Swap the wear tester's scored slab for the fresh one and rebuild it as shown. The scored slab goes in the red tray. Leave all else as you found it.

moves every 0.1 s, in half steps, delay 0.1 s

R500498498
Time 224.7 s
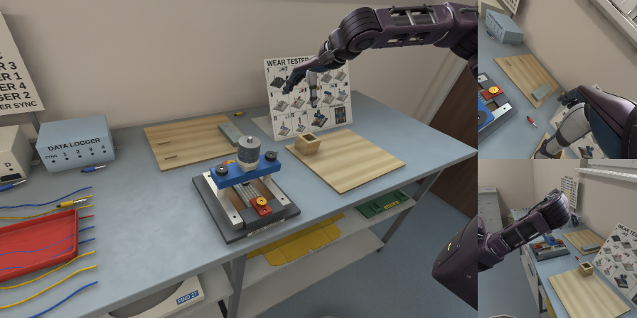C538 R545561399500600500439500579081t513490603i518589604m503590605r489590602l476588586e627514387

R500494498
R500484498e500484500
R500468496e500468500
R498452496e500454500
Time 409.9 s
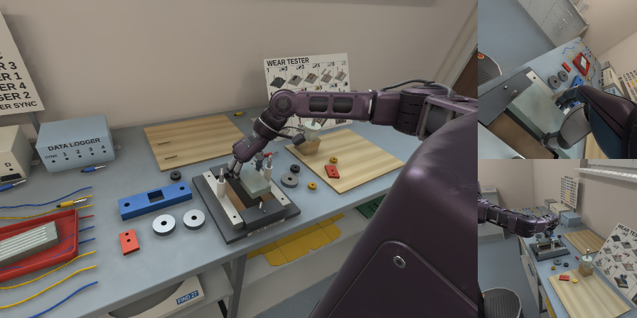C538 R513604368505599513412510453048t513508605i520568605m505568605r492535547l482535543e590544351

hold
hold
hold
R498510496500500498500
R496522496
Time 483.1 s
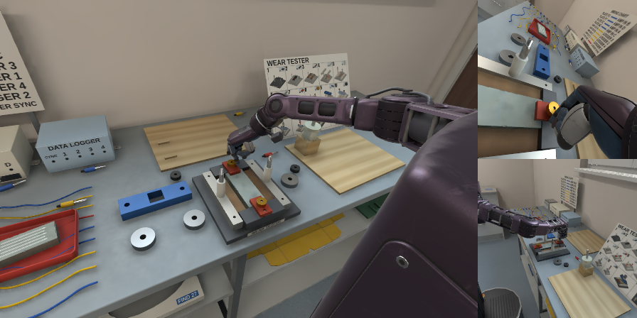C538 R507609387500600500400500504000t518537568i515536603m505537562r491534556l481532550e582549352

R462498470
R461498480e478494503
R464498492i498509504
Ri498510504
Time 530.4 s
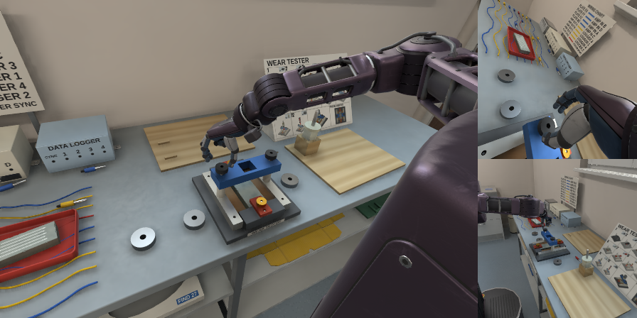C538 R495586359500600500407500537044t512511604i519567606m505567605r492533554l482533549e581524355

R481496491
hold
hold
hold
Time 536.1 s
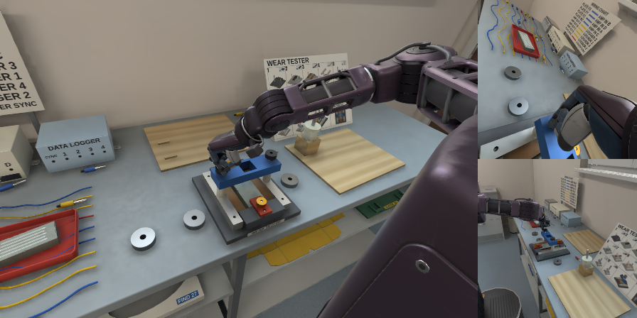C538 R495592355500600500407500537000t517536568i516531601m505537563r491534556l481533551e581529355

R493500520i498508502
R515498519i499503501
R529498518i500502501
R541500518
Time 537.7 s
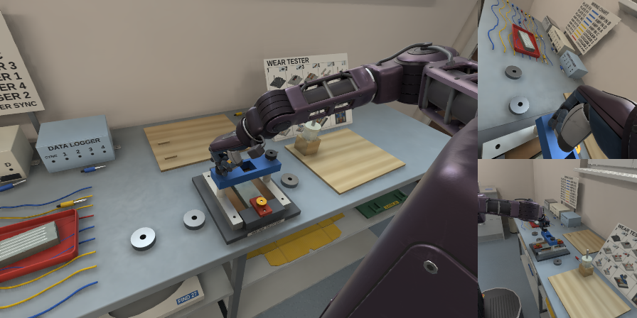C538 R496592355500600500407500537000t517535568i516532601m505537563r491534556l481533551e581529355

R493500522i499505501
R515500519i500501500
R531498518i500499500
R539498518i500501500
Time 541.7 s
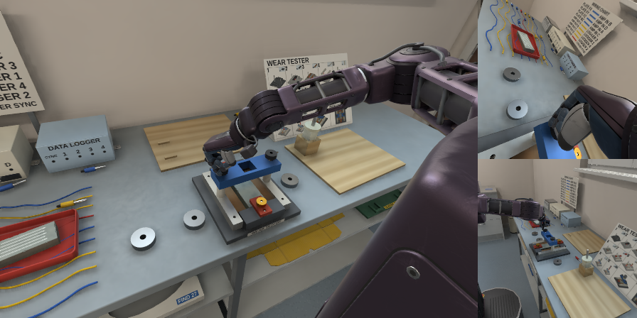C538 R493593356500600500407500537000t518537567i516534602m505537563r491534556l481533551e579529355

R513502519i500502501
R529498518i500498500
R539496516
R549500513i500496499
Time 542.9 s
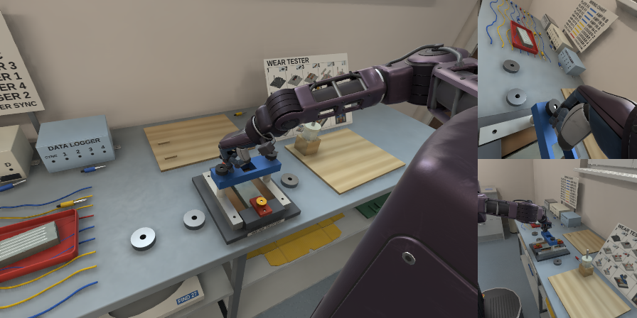C538 R502593359500600500407500537000t518537567i516534602m505537563r491534556l481533551e588529354

R445500489i498509505
R452502503e458498504
R471502518i498513506
R493502522i498511503
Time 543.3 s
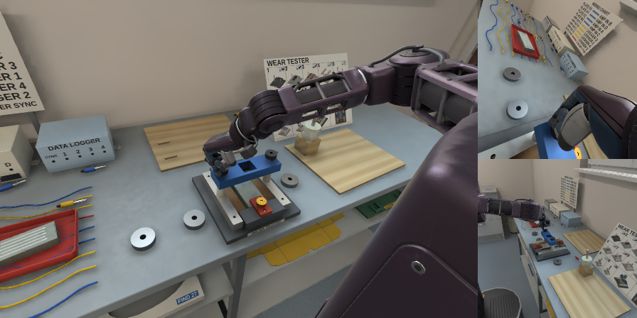C538 R493593356500600500407500537000t517537568i515536603m505537563r491534556l481533551e579530355

R513498521i499503501
R529498518i500499500
R539498518i500498499
R549500513i501496499
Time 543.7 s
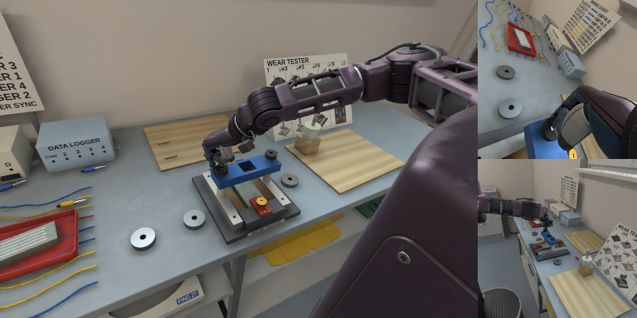C538 R494593361499600500407500537000t518537567i514545606m505537563r491534556l481533551e580529355

R550502505i501493498
R542502492i501491498
R523500481i501492498
R505498478i501496499
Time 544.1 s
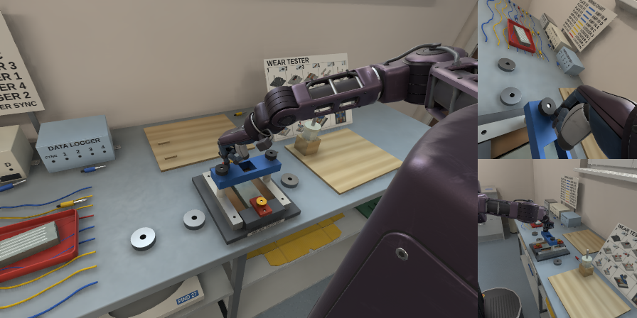C538 R503593363499600500407499537000t518537567i514542605m505537563r491534556l481533551e588529354

R485500477i500499500
R471500476
R459500478i500502501e456502506
R447498481i499506502e448500507
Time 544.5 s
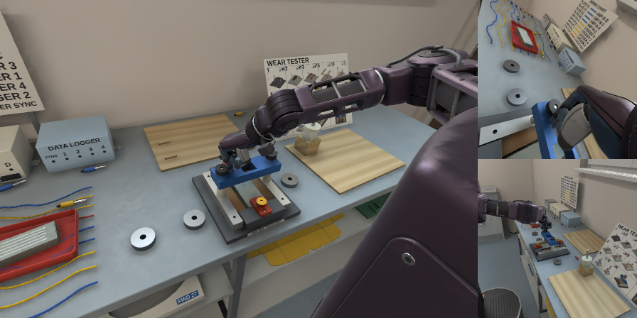C538 R502593359500600500407500537000t518537567i515535603m505537563r491534556l481533551e588529354

R443498491e450496507
R450502503i497514506e460502504
R471502518i498513506
R493500522i498510503
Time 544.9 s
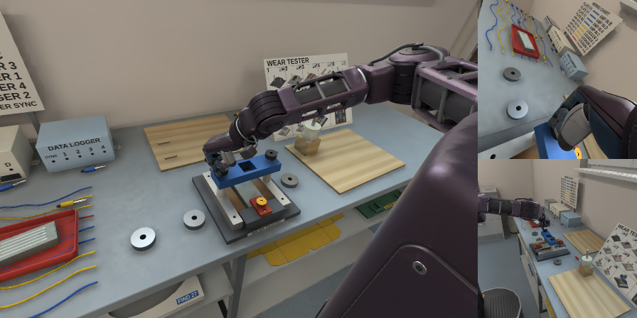C538 R493593356500600500407500537000t518537568i515536603m505537563r491534556l481533551e579529355

R513498521i500501500
R529498520i500498499
R539498516i500499500
R551500513
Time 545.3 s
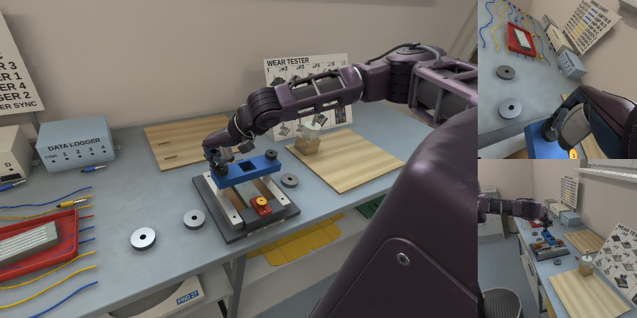C538 R494593361499600500407499537000t518537567i514545606m505537563r491534556l481533551e580529355

R554500505i501495499
R550502495i502489497
R533490488i502488497
R514470491i501495498
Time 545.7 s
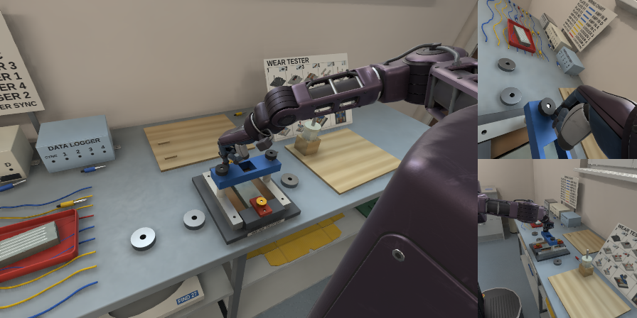C538 R503593363499600500407499537000t518537567i514543605m505537563r491534556l481533551e589528354

R514454507i499500500
R533452524i500501500
R558464541e553468483
R575480552i500502501
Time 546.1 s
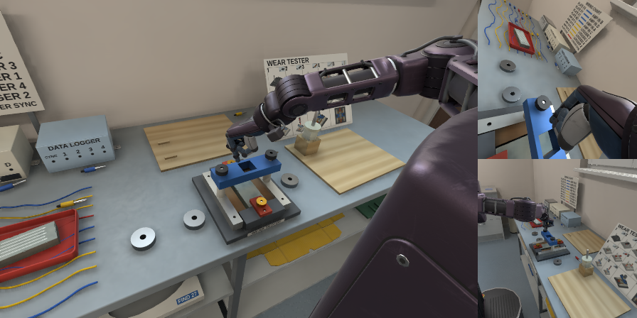C538 R507586364500600500407500537000t518537567i515538604m505537563r491534556l481533551e594524353

R571498548i500501500
R554516535
R529518520i500501500
R512512507
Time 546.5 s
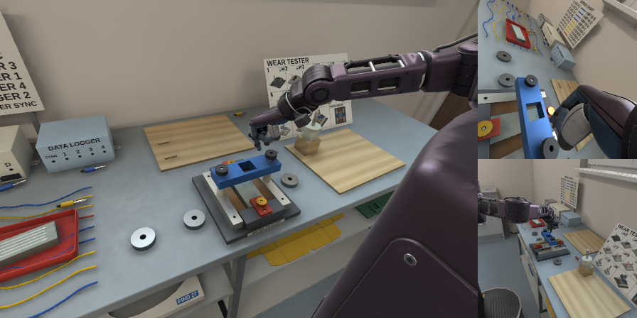C538 R520585373499600500407499537000t518537567i515539604m505537563r491534556l481533551e604522349

hold
hold
hold
R498510498
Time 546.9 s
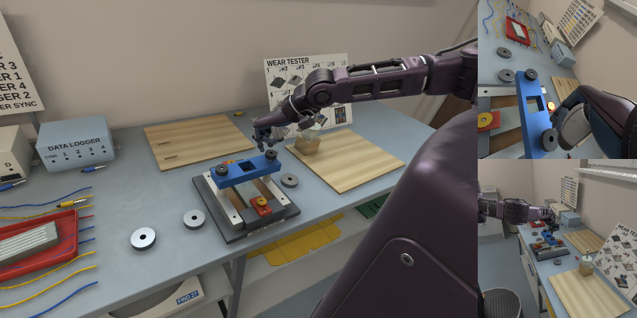C538 R522587374500600500407500537000t518537567i515540604m505537563r491534556l481533551e605523349

R498522498
R498528498
R498524498
R504514508
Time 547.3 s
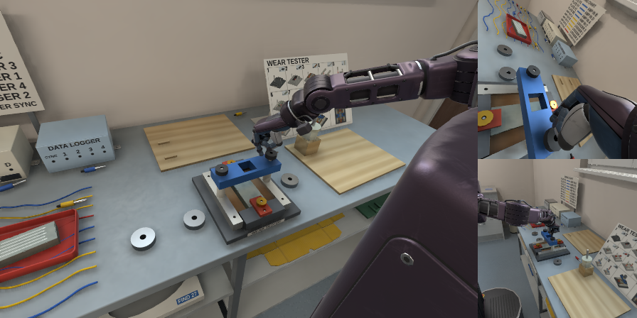C538 R522591374500600500407500537000t518537567i515540604m505537563r491534556l481533551e605525349

R513506517
R527500523
R537500520
R547500515i500498500e531494486
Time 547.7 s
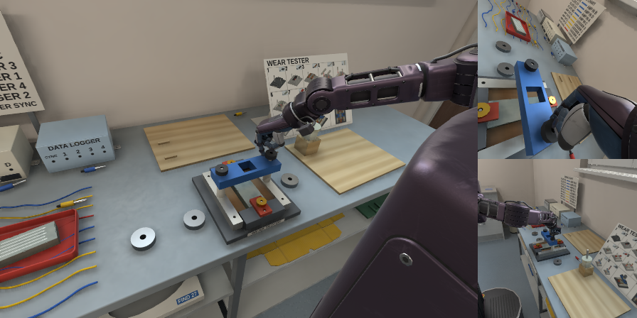C538 R525592377499600500407499537000t518537567i514544605m505537563r491534556l481533551e605526349

R551502509
R546502500i501489497
R535502488500500498500
R515500479i501491497
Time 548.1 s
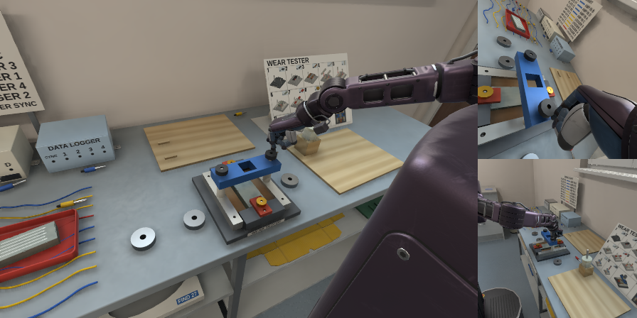C538 R534592380499600500407499537000t518537567i514543605m505537563r491534556l481533551e611525346

R495498476i500498499
R477500475i500501500
R465500476
R451498479i500502501
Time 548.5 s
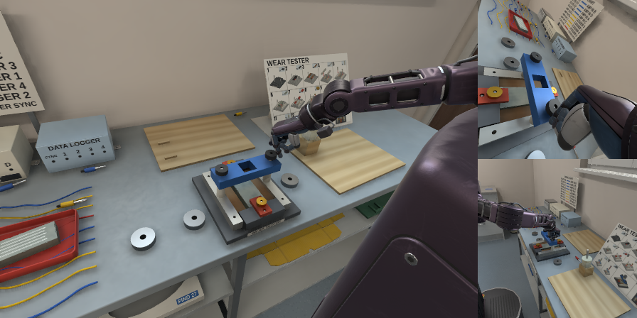C538 R533592376500600500407500537000t518537567i516533601m505537563r491534556l481533551e613525345

R443498483i499507504
R448500497i498510505
R460502510i498512506
R483502521i498509504
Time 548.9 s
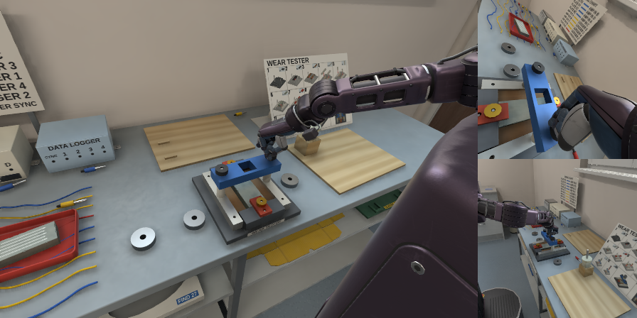C538 R524592373500600500407500537000t517537568i516534602m505537563r491534556l481533551e607526348

R501500520i498509503
R521498519i499502501
R535498518i500499500e522494491
R545500516i500497499e529496486
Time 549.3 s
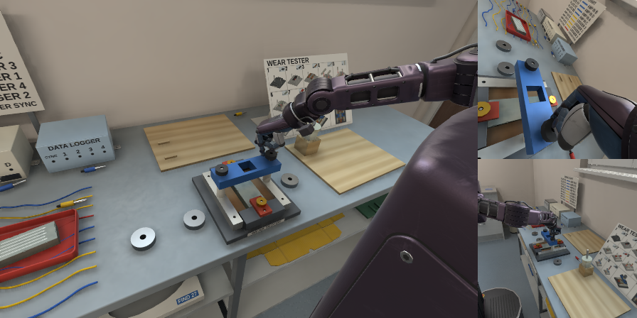C538 R525592377500600500407500537000t518537567i514545606m505537563r491534556l481533551e605526349

R551500511i501493498e537496484
R548502499
R537500486i502489497
R515498477i501493498
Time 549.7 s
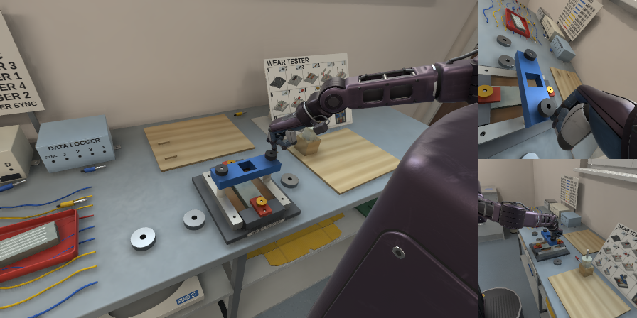C538 R534592380500600500407500537000t518537567i514541605m505537563r491534556l481533551e611525346

R495498476i500499500
R475500475i500501500
R463502476i500502501
R453500481
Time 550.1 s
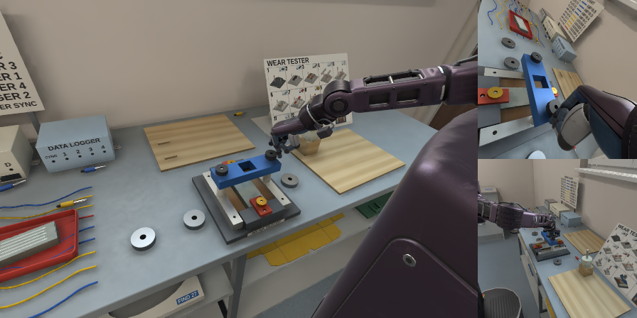C538 R533592376500600500407500537000t517536568i515535603m505537563r491534556l481533551e613525345

R445500485i499508503
R446500499i498511504
R455500512i498512505
R481502523i498509503
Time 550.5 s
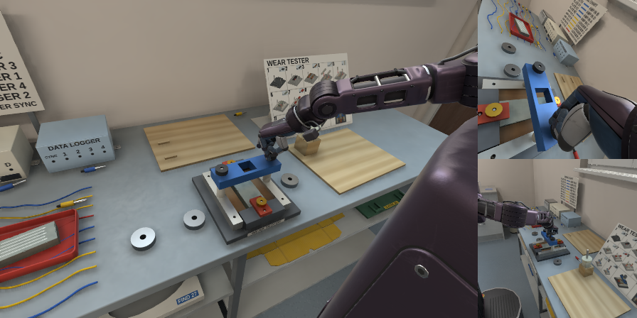C538 R524592373500600500407500537000t517536568i515537604m505537563r491534556l481533551e607526348

R503500520i499504501
R523498519i500499500e512494495
R535498518e520494493
R543500516
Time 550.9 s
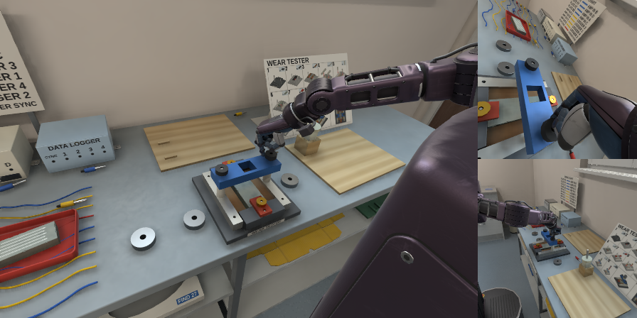C538 R525592377500600500407500537000t518537567i514545606m505537563r491534556l481533551e605525349

R551502511i501493498
R548502499i502490497
R537500486i502488497
R515498477i502491497
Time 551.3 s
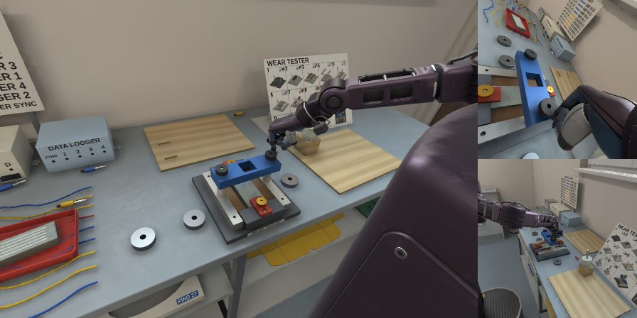C538 R534593380500600500407500537000t518537567i514542605m505537563r491534556l481533551e611525346

R495498476i500498500
R475500477i499502501
R463500476
R453500479i500502501
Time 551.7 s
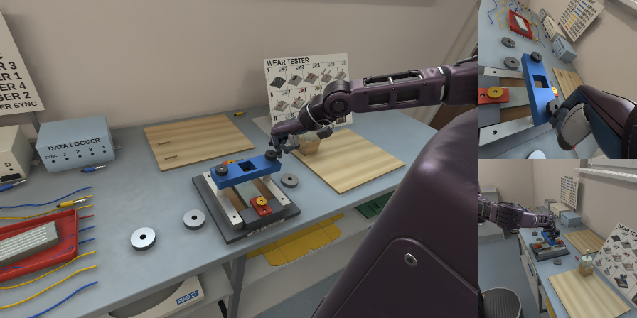C538 R533593376500600500407500537000t518537567i516534602m505537563r491534556l481533551e613525345

R445500485i499508503
R446500499i498510504
R457500512i498513505e469494518
R481502521i498511503
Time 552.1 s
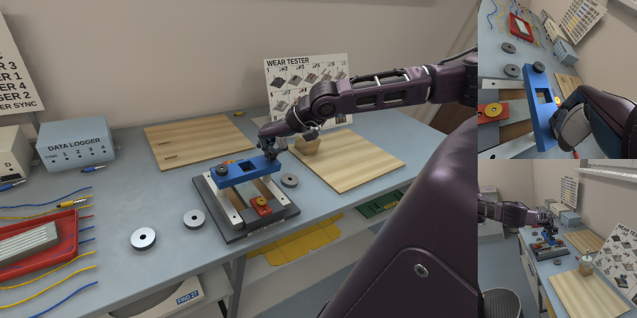C538 R524592373500600500407500537000t517536568i515536603m505537563r491534556l481533551e607526348

R503500522i499506502
R523498519i500502501
R535498518i500499500
R543500514
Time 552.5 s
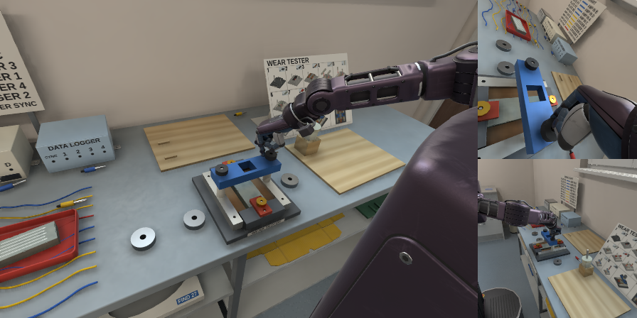C538 R525593377500600500407500537000t518537567i514545606m505537563r491534556l481533551e605525349

R551502511i500496499
R548502499i501492498
R537500486i501490498
R515498477i501492498
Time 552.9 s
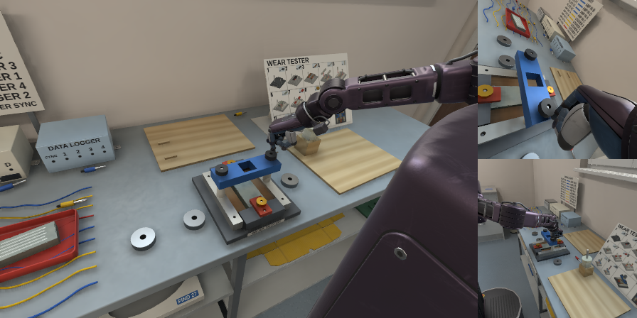C538 R534593380500600500407500537000t518537567i514544606m505537563r491534556l481533551e611525346

R495498476i501496499
R475500477i500499500
R463502478i500501500
R453500479i499503501
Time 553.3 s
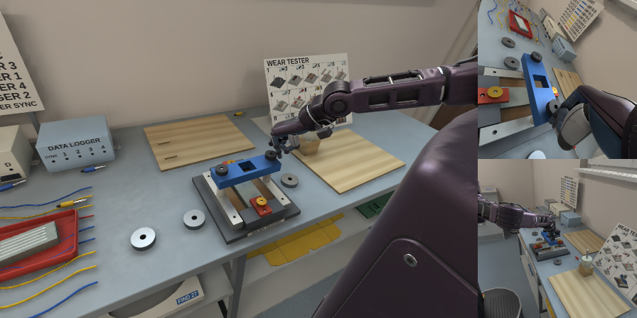C538 R533593376500600500407500537000t518537567i516534602m505537563r491534556l481533551e613525345

R443500483i498509503e461496522
R444498497i498512504
R455500512i498513505
R479502513i498510503
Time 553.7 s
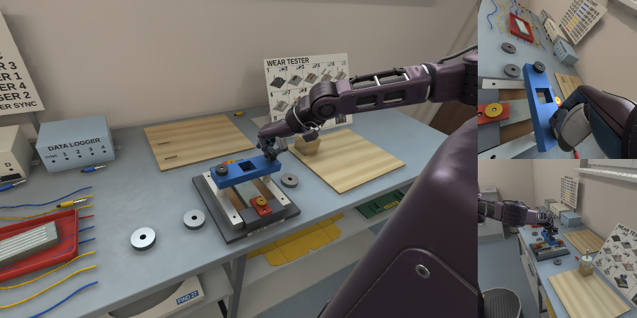C538 R524592373500600500407500537000t517536568i515538604m505537563r491534556l481533551e607525348

Ri499503501
R500498496i500499500
hold
hold
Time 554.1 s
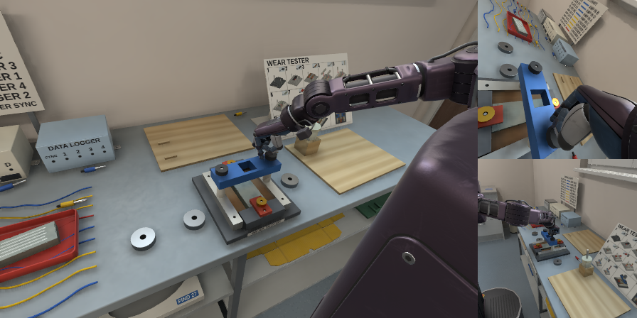C538 R523593374500600500407500537000t518537567i514541605m505537563r491534556l481533551e604525349

Ri500499500
R500498500
R504498508
R511498515
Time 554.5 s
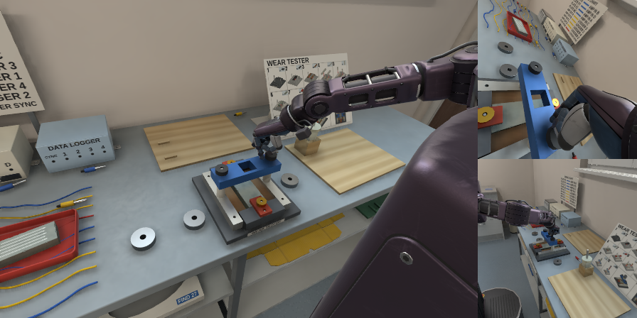C538 R523593375500600500407500537000t518537567i515540604m505537563r491534556l481533551e604525349

R523500521
R535500520
R547500517
R553502511i501496499
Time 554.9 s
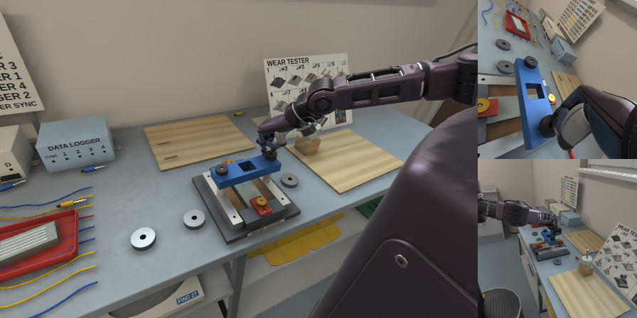C538 R526592379500600500407500537000t518537567i513547606m505537563r491534556l481533551e606525348

R548502497i501492498
R535502486i502490497
R515500477
R495500478i500498499
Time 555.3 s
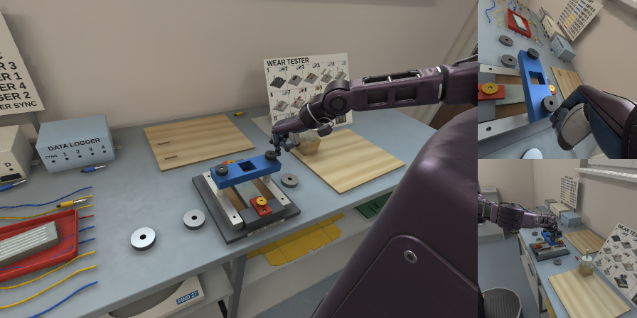C538 R535593379500600500407500537000t518537567i515539604m505537563r491534556l481533551e612525345

R477500475i500501500
R463500476i500501500
R451500479i499503502e469496520
R443498485i498508504
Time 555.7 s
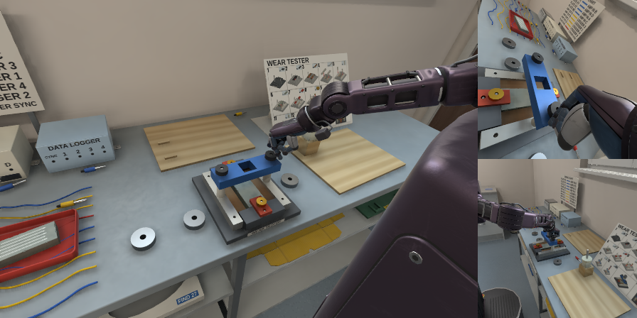C538 R532593375500600500407500537000t518537567i516530599m505537563r491534556l481533551e612525345

R448500497
R458502510i498512506
R483502521i498511505
R503500522i499508502
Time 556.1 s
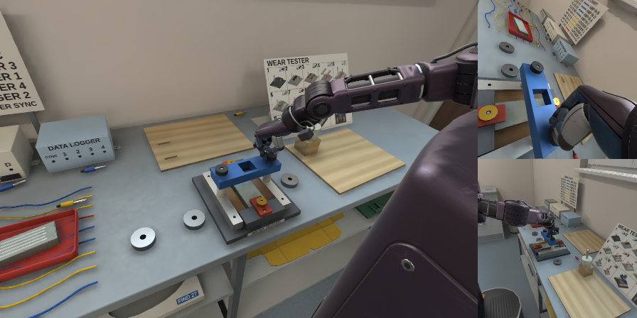C538 R523593374500600500407500537000t518537567i515539604m505537563r491534556l481533551e605525349

R521498521i500502500
R533498518i500499500
R545500516i500499500
R553500511i500496499
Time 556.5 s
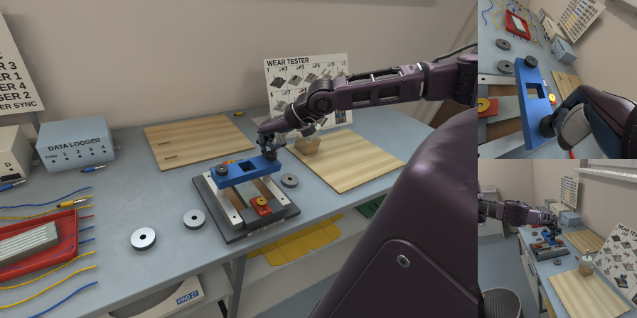C538 R526593378500600500407500537000t518537567i514547606m505537563r491534556l481533551e606525348

R550502499
R537500486i501492498
R515500477i501493498
R493498476
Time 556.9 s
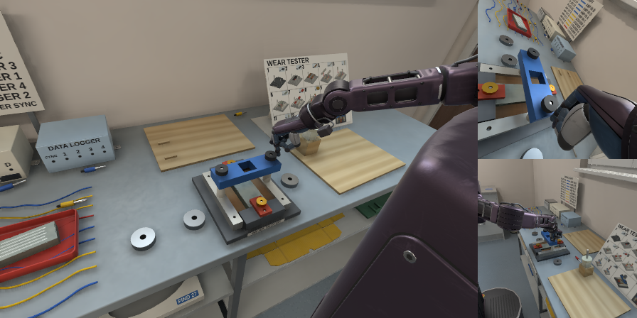C538 R535593379500600500407500537000t518537567i514542605m505537563r491534556l481533551e613525345

R475500477i500499500e488496509
R463500478e479494513
R453500479i500503501
R443498483i499505502
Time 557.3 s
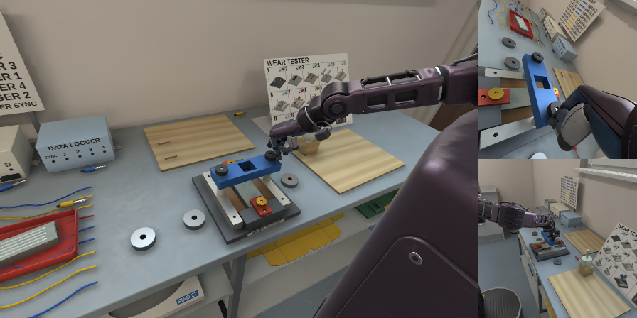C538 R532593375500600500407500537000t517536568i516532601m505537563r491534556l481533551e612525345

R444500497i498509504
R455500512i498511504
R481502523i498509503
R503500522
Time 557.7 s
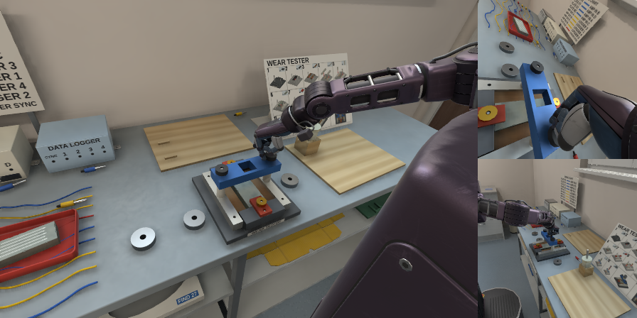C538 R523593374500600500407500537000t518537568i515539604m505537563r491534556l481533551e605525349

R523498519i500499500
R535498518
R543500516i500498500
R551502511i501496499
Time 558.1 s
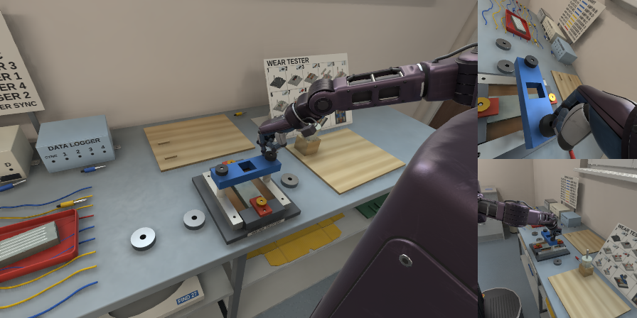C538 R527593379500600500407500537000t518537567i513547607m505537563r491534556l481533551e606525348

R548502497
R537500486i501493498
R515498477i501493498
R495498476i501496499
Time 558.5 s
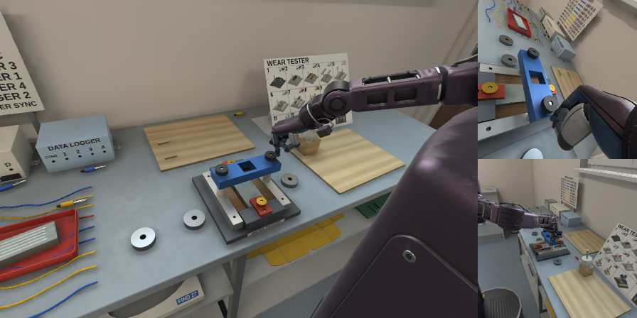C538 R535593379500600500407500537000t518537567i514541605m505537563r491534556l481533551e612525345

R477500475i500501500e490496509
R463500478e479494513
R451500479i500502501e467496520
R443498485i499505502
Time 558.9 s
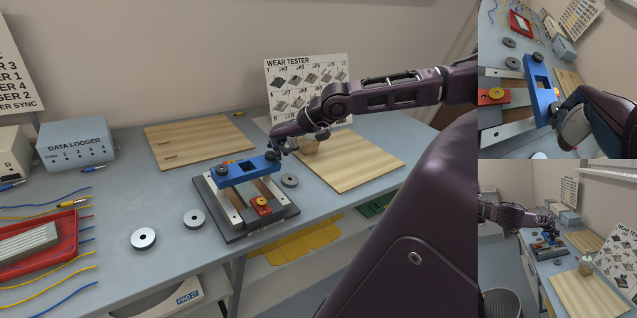C538 R532594375500600500407500537000t517535568i516533602m505537563r491534556l481533551e612525345

R444498497
R457500512i498510504
R481502521i498508503
R503500522i499504501
